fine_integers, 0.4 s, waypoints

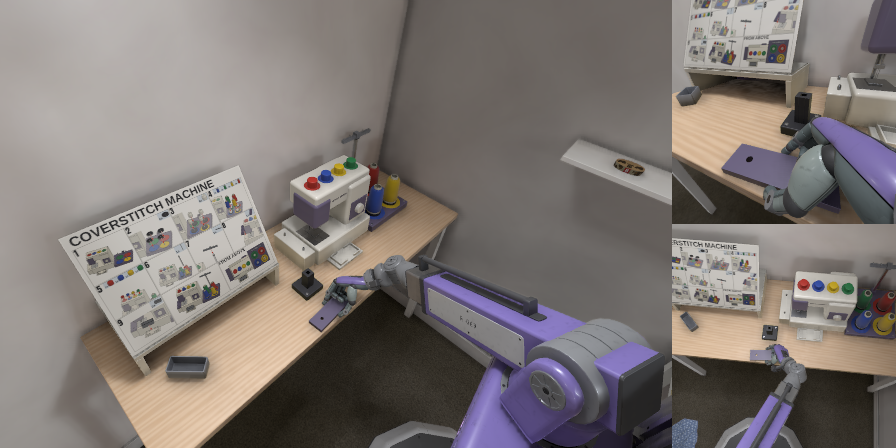R 567 -84 15, 2 63 -77, 100 -2 1, 27, tips 16 16 122, 16 78 123, 6 37 87, -8 32 78, -17 32 70. Base. Camera 233 463 921, 41 -63 -66, -79 -61 8
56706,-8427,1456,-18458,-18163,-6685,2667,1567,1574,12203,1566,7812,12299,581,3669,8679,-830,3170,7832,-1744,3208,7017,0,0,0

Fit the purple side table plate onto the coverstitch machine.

56585,-8268,1456,-18302,-18061,-6618,841,1762,4366,11406,1912,4553,11601,605,3378,8102,-818,3014,7310,-1611,3082,6484,-23,51,0
